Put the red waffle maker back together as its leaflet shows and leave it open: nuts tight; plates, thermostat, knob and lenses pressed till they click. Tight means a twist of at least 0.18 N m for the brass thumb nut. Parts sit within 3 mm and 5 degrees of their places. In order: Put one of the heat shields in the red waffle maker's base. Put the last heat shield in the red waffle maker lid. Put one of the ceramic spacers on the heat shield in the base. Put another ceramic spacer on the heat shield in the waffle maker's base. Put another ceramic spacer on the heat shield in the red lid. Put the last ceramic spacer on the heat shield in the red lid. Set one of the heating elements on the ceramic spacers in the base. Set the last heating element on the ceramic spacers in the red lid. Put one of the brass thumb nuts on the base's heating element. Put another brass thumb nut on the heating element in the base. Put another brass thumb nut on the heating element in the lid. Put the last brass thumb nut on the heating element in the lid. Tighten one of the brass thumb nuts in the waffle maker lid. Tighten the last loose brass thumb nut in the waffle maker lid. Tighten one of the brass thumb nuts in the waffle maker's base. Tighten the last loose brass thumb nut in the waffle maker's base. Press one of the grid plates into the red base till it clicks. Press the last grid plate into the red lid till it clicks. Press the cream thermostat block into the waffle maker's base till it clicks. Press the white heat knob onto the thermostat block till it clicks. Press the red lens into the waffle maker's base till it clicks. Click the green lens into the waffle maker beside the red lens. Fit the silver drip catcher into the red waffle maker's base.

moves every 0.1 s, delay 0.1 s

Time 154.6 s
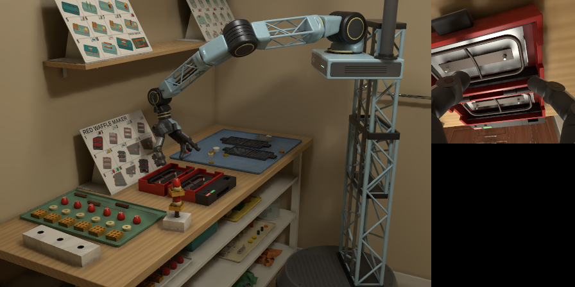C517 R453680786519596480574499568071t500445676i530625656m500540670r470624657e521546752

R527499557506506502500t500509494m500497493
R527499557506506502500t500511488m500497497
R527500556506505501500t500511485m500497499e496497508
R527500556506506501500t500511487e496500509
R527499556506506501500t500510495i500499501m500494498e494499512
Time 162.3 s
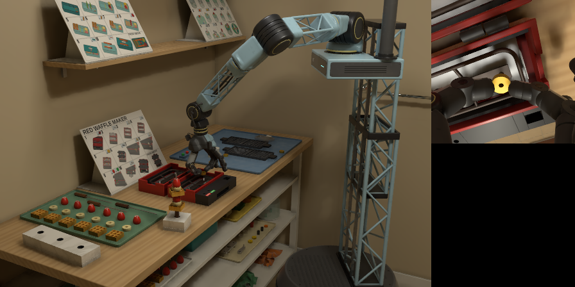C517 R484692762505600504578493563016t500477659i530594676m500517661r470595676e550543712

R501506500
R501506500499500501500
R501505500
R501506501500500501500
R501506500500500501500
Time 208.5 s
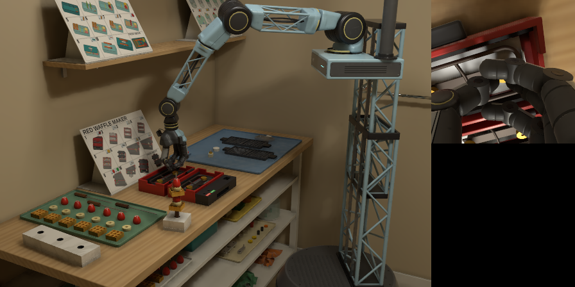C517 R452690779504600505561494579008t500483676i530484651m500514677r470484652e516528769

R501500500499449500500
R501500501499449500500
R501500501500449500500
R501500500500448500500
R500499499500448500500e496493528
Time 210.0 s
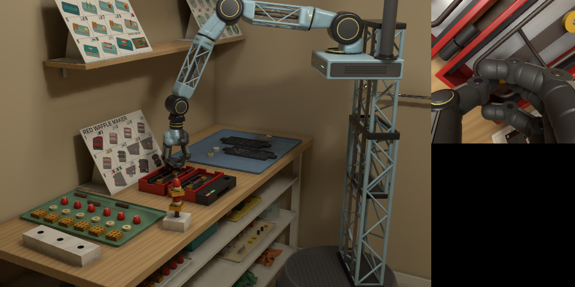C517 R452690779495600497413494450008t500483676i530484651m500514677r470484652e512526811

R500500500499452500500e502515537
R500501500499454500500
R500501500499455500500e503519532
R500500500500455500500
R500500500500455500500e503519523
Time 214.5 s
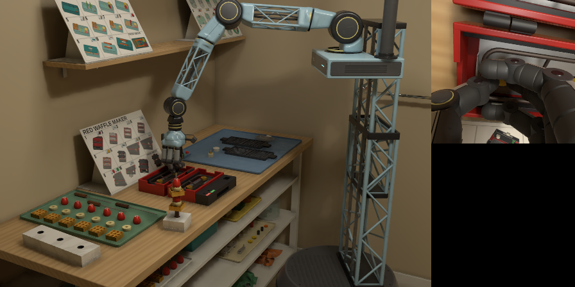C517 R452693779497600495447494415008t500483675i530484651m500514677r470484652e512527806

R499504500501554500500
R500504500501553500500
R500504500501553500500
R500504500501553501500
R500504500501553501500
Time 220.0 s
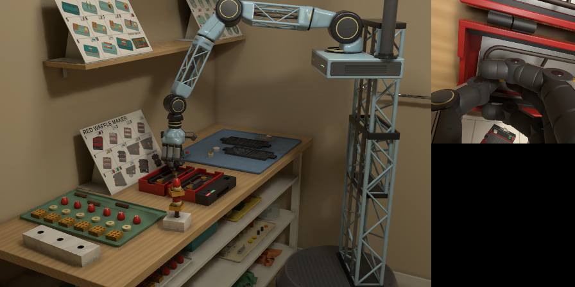C517 R452690780499600494486494401008t500483676i530484651m500514677r470484652e512528816

R499500500500451500500
R500500499500451500500
R500500500499451500500
R500500500499450500500
R500501500500450500500
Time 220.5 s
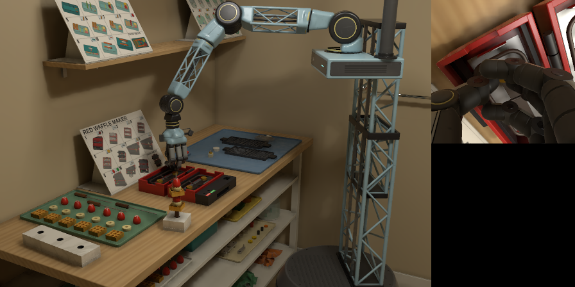C517 R451690780504600495567494426008t500483676i530484651m500514677r470484652e513536825

R500500499500450500500
R500500499500451500500e502514511
R500500500500451500500
R501501499500451500500
R501500498499450500500
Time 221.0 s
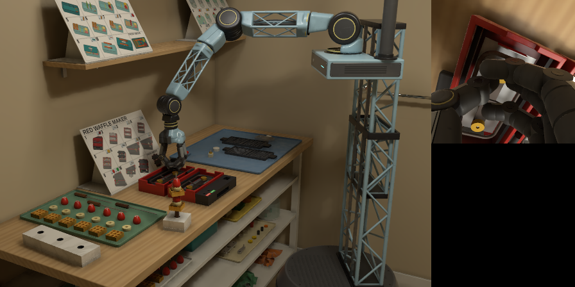C517 R451690780506600500600494505008t500483676i530484651m500514677r470484652e513542829

R500500499499459500500
R499499501500478500500
hold
R500500500
hold
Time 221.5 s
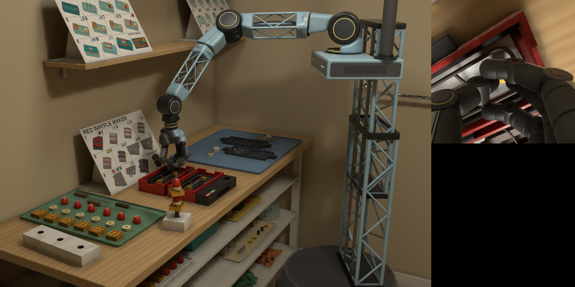C517 R451690780506600503587494549008t500483676i530484651m500514677r470484652e514543830

hold
hold
hold
R500504499
R500508499
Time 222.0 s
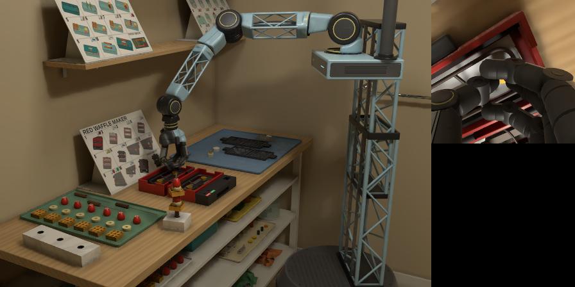C517 R451690780506600503587494549008t500483676i530484651m500514677r470484652e514543830

R500510499500503500500
R500508500500507500500
R500506500500516500500
R500506500500526500500
R500505499500537501500
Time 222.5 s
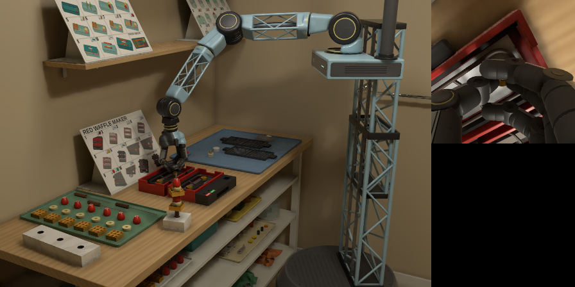C517 R451692780506600502594493534008t500483676i530484651m500514676r470484652e513545829

R500505499500544501500
R500505499500548500500e498496495
R500505499500549500500
R500505499501549500500
R500505499501548500500e499492491
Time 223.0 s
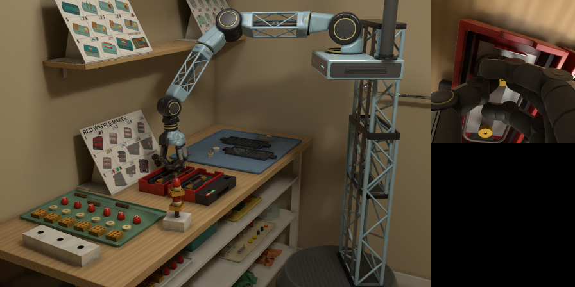C517 R451693780506600497590494458008t500483676i530484651m500514676r470484652e513540826

R500505499500548500500
R500505500500548501500
R500505500501549501500
R499505500501549500500
R499505500500549500500
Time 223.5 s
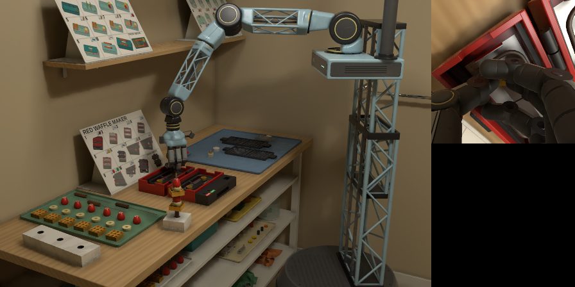C517 R452693779502600494528494404008t500483676i530484651m500514676r470484652e512533819

R499505500500550500500
R499505500501551500500
R500505500501551500500m500501501
R500505501501551500500
R500505501501551500500
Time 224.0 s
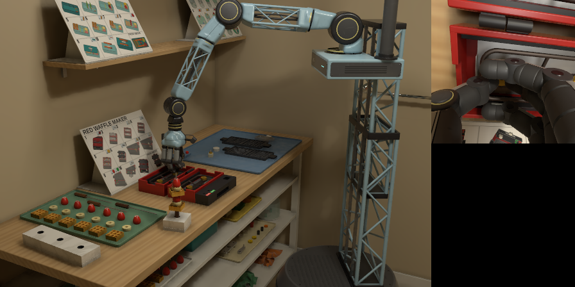C517 R452693779497600495444494417007t500482676i530484651m500513676r470484652e512527805

R500505501501551500500
R500505501501551500500
R500505501501551500500
R500505501501551500500
R500505501501551500500
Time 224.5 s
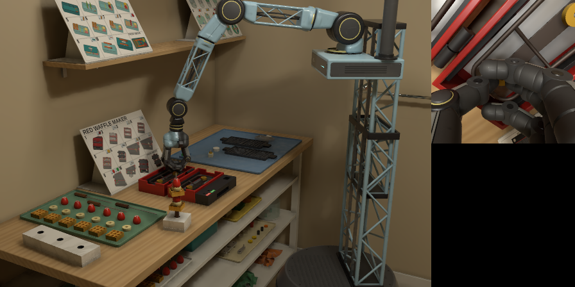C517 R452693779494600499401494492007t500482676i530484651m500513675r470484652e513525788

R500505501501551500500
R500505501501551500500
R500505501501551501500
R500505501501551501500
R500505501501551500500
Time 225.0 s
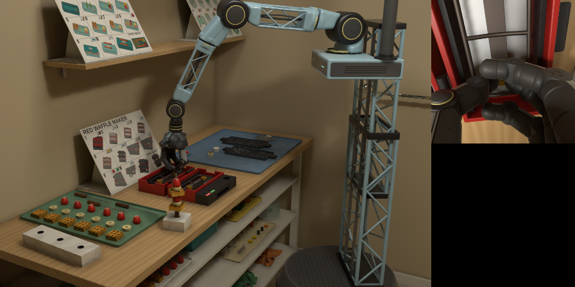C517 R452693779496600504431494572007t500482676i530484651m500512675r470484652e516527772

R500505500500551500500
R500505500500551500500
R500505500501551500500
R500505500501551500500
R500505500501551500500
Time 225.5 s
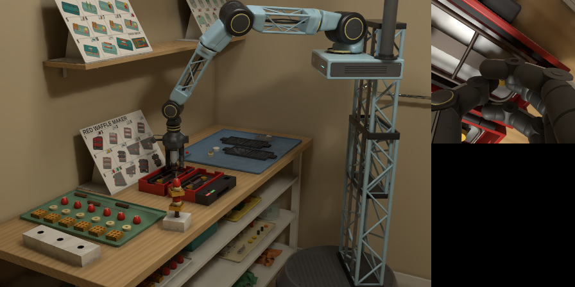C517 R452693779501600506514494599007t500482676i530484651m500513676r470484652e519533760

R500505501500551500500m500501501
R500505501500551500500
R501505500500551500500
R501504500501551500500
R501505499501551500500
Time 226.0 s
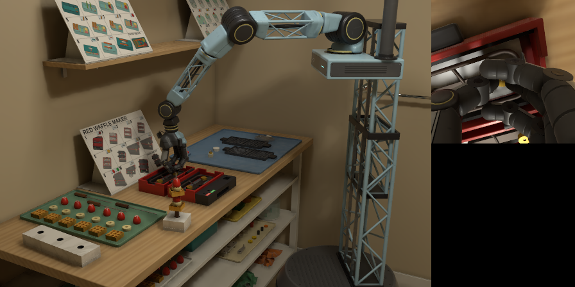C517 R452693779506600503586494551007t500483676i530484651m500513675r470484652e521538754

R501505499500551501500
R500505499500551501500
R500501499500540500500
R500494499500522500500
R501491500
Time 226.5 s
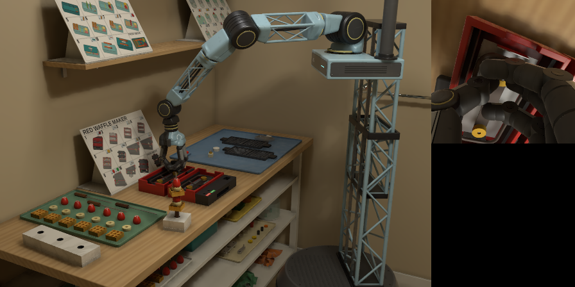C517 R452693779506600499597494475008t500483676i530484651m500514676r470484652e522540751

R501492501
hold
R499500500
hold
hold
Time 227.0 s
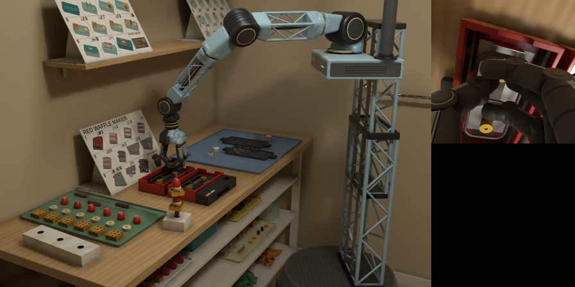C517 R452691779506600498596494473008t500483676i530484651m500514676r470484652e522539750

hold
R500500501
hold
hold
hold
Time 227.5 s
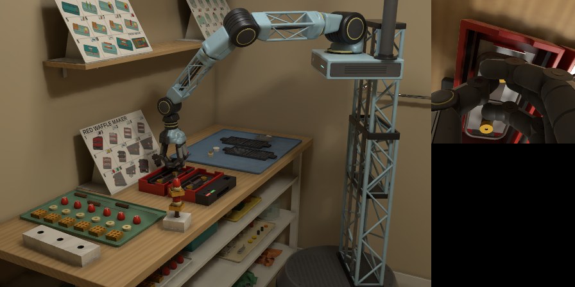C517 R452691779506600498596494473008t500483676i530484651m500514676r470484652e522539750

R500500500500488500500
R501501500500475500500
R501500500500463500500
R501500500500455500500
R500500500500451500500
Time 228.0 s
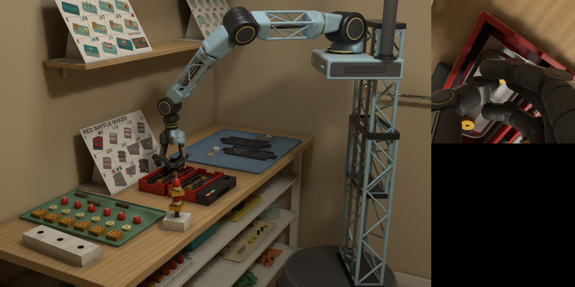C517 R452691780506600501598494520008t500483676i530484651m500514676r470484652e521536753

R500500500500451500500
R500500500500451500500
R500499500500451499500
R501500500500451499500
R500499500500451500500
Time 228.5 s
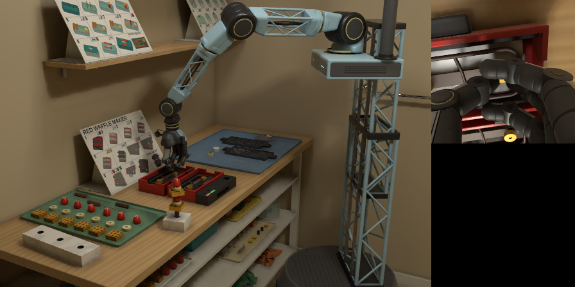C517 R452691780503600506548494588008t500483676i530484651m500514676r470484652e519531758

R501500500500451500500
R500500500500451500500
R500500500499451500500
R500499501499451500500
R501500501500451500500
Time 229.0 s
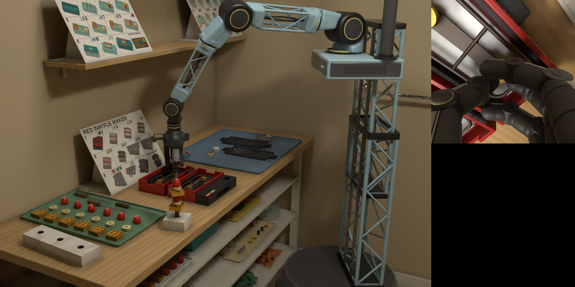C517 R452691780498600506463494593008t500483676i530484651m500514676r470484652e517526768

R501500500500451500500
R501500500500451500500
R500499501499451500500
R500500501499451499500
R500500501500451499500
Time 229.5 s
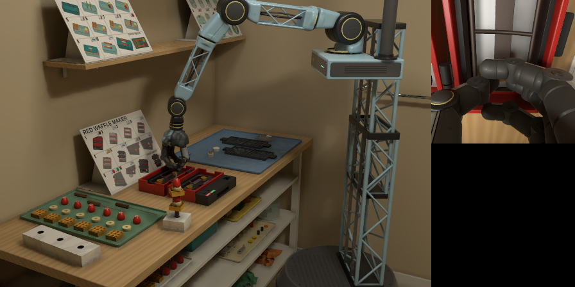C517 R452691780494600502405494530008t500483676i530484651m500514676r470484652e514522783

R500500500500451500500
R501499500499451500500
R500499501499451499500
R500500501499451499500
R499501500499451500500
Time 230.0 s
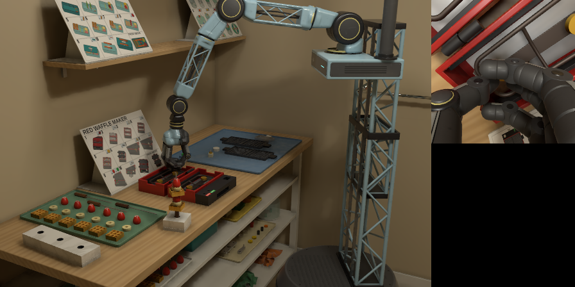C517 R452690780495600497416494446008t500483676i530484651m500514676r470484652e512523799

R500500500499451500500
R500500501500451500500
R500500500500451500500
R500500500499451500500
R500501500499454500500
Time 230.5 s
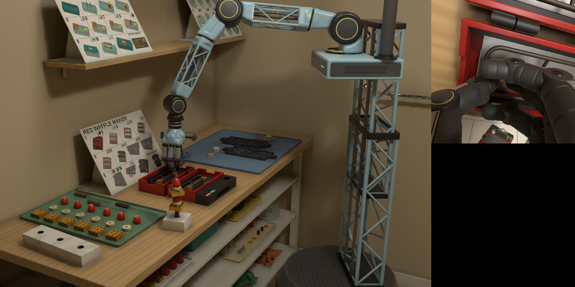C517 R452690780499600494488494401008t500483676i530484651m500514676r470484652e512528815

R500504501499471500500
R500506500500489500500
R500507499
R500505499500500500500
R500503500
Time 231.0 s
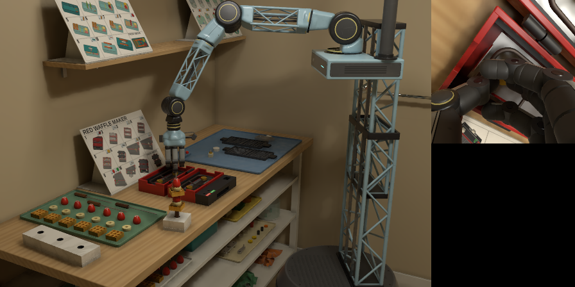C517 R452693780501600494514494401008t500483676i530484651m500514676r470484652e512533819

hold
hold
Rt500523490m500490498
Rt500531481m500483492
Rt500526483m500484492
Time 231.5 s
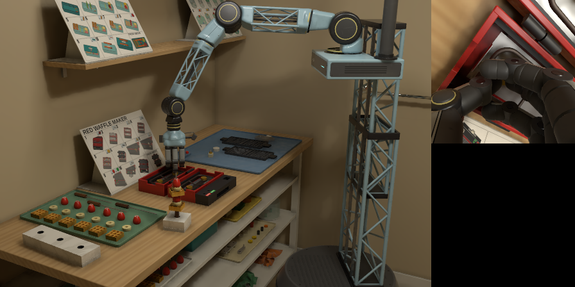C517 R451693780501600494514494401000t500491673i530484651m500510675r470484652e512533819

Rt500523484
hold
hold
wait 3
Rt500490504i500531526m500508504r500531526
R501499496t500494503i500533526m500506503r500533526
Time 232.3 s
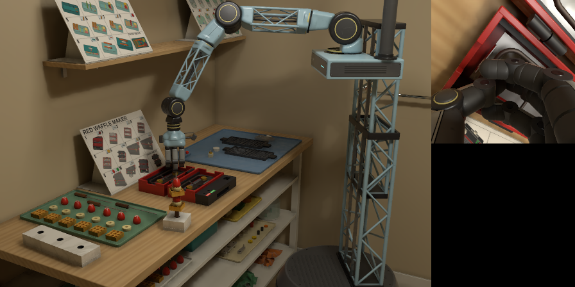C517 R451693781500600494514494401000t500492671i530489659m500511674r470489659e512533819

R501497496t500499501i500526518m500504503r500526518
R501495499t500505498i500507503m500500501r500507503
R500490500t500506498i500499500m500499500
R500486500500499500500t500505499i500499500m500499500r500499500
R500488499500496500500t500491504i500502502m500501502r500502502
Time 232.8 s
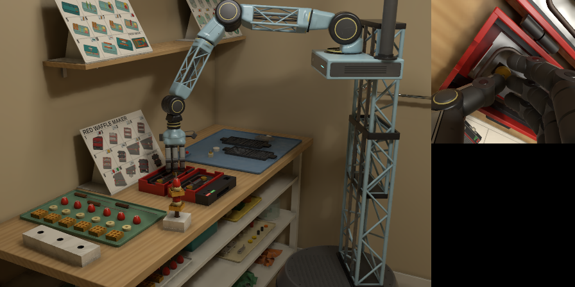C517 R452689780500600494515494401000t500492672i530513676m500514676r470513676e512529819

R501492499500494499500
R500496500500495499500
Rt500496501
hold
hold
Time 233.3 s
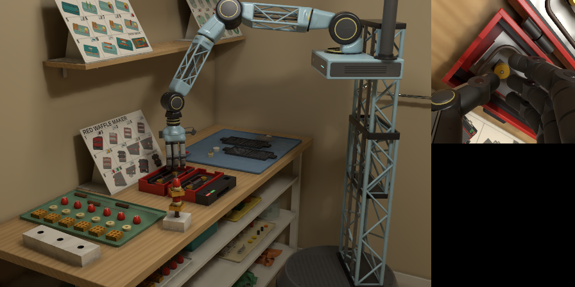C517 R452687780502600494521494402009t500483676i530515678m500515678r470515678e513529820

Ri500483492r500483492
hold
Ri500483492r500483492
Ri500487492r500487492
Ri500491493r500491493
Ri500494494r500494494
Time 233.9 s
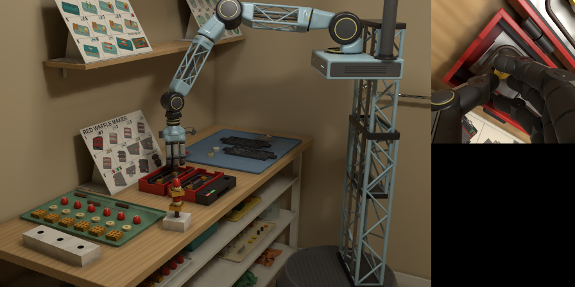C517 R452687780502600494521494402009t500483676i530493667m500515678r470493667e513529820

Ri500496495r500496495
Ri500496495r500496495
Ri500497495r500497495
Ri500497495r500497495
Ri500498495r500498495
Ri500498495r500498495
R500501500i500498496r500498496
R500510500r500499497
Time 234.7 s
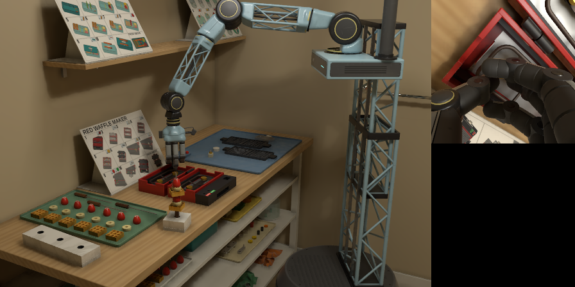C517 R452687780502600494521494402009t500483676i530484654m500515678r470484654e513529820

R500519500
R501519500i500500499
R501511500
R500504500m500501500
hold
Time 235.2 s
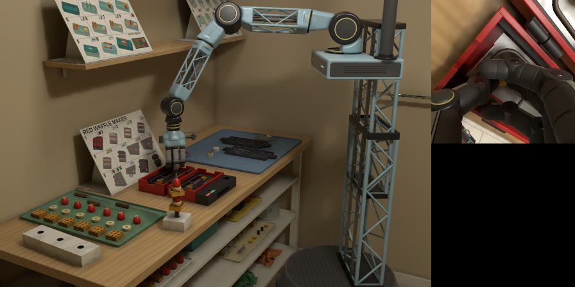C517 R452693780502600494521494402009t500483676i530484652m500515678r470484652e512534819

hold
hold
Rt500511497m500487495
Rt500524488m500483492
hold
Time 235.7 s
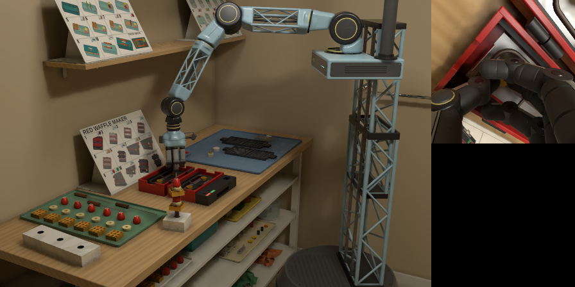C517 R452693780502600494521494402002t500489674i530484651m500514677r470484652e512534819

hold
hold
Rm500482493
Rt500517491
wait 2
R501503501500513500500
R501503502500526500500
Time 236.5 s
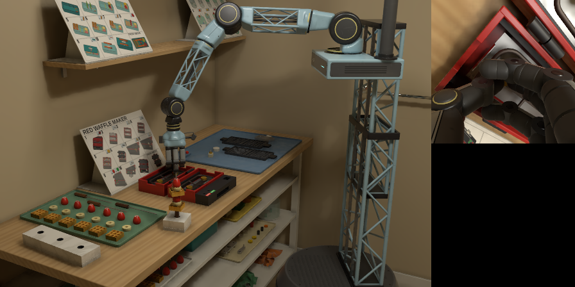C517 R452693780501600493515493401003t500489673i530484651m500516677r470484652e512533819

R502503502501538500500
R502503501501546500500
R502503500501551500500
R502503500501553499500
R502503500501553499500
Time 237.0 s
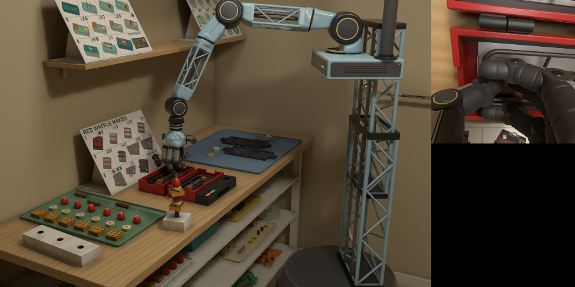C517 R452693780496600494441493420003t500490673i530484652m500516677r470484652e512527807

R502503500501553499500
R502503499501553499500
R501503499501553499500
R501503499501553499500
R501503499501552499500
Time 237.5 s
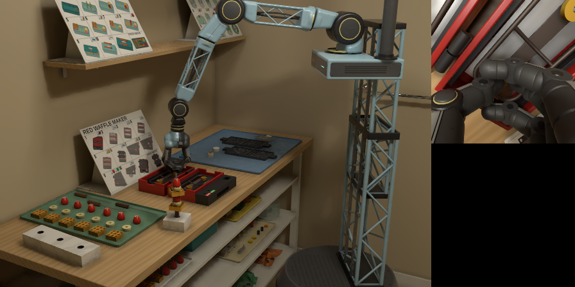C517 R452693779493600499400493499003t500490673i530484652m500516677r470484652e513524789

R501503500501544499500
R501503500501535499500
R501503500500529499500
R500503500500528500500
R500503501500528500500
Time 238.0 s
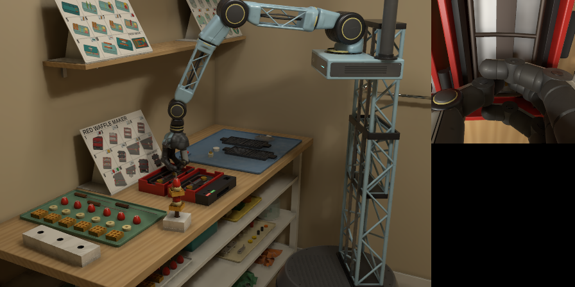C517 R452693779494600503418494558003t500490673i530484652m500516677r470484652e515525776

R500503500500527499500
R500503501500522499500
R501503501500515500500
R501504501500511500500
R500500500500500500500
